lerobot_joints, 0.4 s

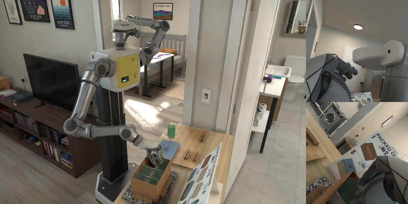R joints 9 44 -24 110 24 -42 9, 635 -318 121, 38 -5 -92, 81 49 31, 4, tips 16 36 134, 17 65 136, 7 48 79, -11 43 71. L joints 54 120 74 139 -43 71 -53, 53 91 679, 36 -80 -48, -88 -11 -47, 104, tips 9 10 133, 25 -112 135, 6 -113 135, -11 -113 131. Torso joints 922. Camera 1196 -1059 904, -57 71 -41, 78 63 0
{"right_j1.pos": 9.1, "right_j2.pos": 43.9, "right_j3.pos": -24.5, "right_j4.pos": 110.3, "right_j5.pos": 23.5, "right_j6.pos": -42.3, "right_j7.pos": 8.6, "right_grip.pos": 4, "right_thumb_x.pos": 16.1, "right_thumb_y.pos": 35.7, "right_thumb_z.pos": 134.1, "right_index_x.pos": 16.8, "right_index_y.pos": 65.2, "right_index_z.pos": 135.6, "right_middle_x.pos": 7.0, "right_middle_y.pos": 47.6, "right_middle_z.pos": 79.4, "right_ring_x.pos": -10.7, "right_ring_y.pos": 43.2, "right_ring_z.pos": 70.9, "left_j1.pos": 53.7, "left_j2.pos": 119.9, "left_j3.pos": 73.9, "left_j4.pos": 138.9, "left_j5.pos": -43.4, "left_j6.pos": 71.2, "left_j7.pos": -52.5, "left_grip.pos": 100, "left_thumb_x.pos": 8.8, "left_thumb_y.pos": 10.0, "left_thumb_z.pos": 133.1, "left_index_x.pos": 24.9, "left_index_y.pos": -112.4, "left_index_z.pos": 134.9, "left_middle_x.pos": 6.5, "left_middle_y.pos": -112.6, "left_middle_z.pos": 135.3, "left_ring_x.pos": -11.4, "left_ring_y.pos": -113.2, "left_ring_z.pos": 131.3, "t1.pos": 922.1}

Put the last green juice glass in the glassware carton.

{"right_j1.pos": 11.2, "right_j2.pos": 45.5, "right_j3.pos": -24.8, "right_j4.pos": 115.6, "right_j5.pos": 25.5, "right_j6.pos": -48.5, "right_j7.pos": 11.1, "right_grip.pos": 4, "right_thumb_x.pos": 16.5, "right_thumb_y.pos": 35.9, "right_thumb_z.pos": 133.9, "right_index_x.pos": 16.6, "right_index_y.pos": 66.0, "right_index_z.pos": 135.6, "right_middle_x.pos": 7.0, "right_middle_y.pos": 46.6, "right_middle_z.pos": 80.5, "right_ring_x.pos": -10.5, "right_ring_y.pos": 43.4, "right_ring_z.pos": 70.5, "left_j1.pos": 53.7, "left_j2.pos": 119.8, "left_j3.pos": 73.9, "left_j4.pos": 138.9, "left_j5.pos": -43.4, "left_j6.pos": 71.3, "left_j7.pos": -52.5, "left_grip.pos": 100, "left_thumb_x.pos": 8.8, "left_thumb_y.pos": 9.9, "left_thumb_z.pos": 133.1, "left_index_x.pos": 24.9, "left_index_y.pos": -112.5, "left_index_z.pos": 134.8, "left_middle_x.pos": 6.5, "left_middle_y.pos": -112.5, "left_middle_z.pos": 135.3, "left_ring_x.pos": -11.4, "left_ring_y.pos": -113.2, "left_ring_z.pos": 131.3, "t1.pos": 922.1}
